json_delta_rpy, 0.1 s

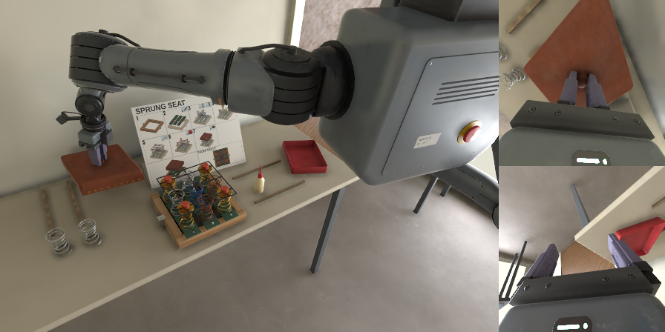R 251 -245 110, 35 0 -94, 33 94 12, 94. L 503 623 143, 8 12 -99, 85 -53 0, 21. Base. Camera -395 484 773, 72 -30 -62, -34 -94 5

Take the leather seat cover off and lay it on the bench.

{"left": {"position": {"x": 1.4, "y": -1.7, "z": -20.4}, "grip": 0.17}}
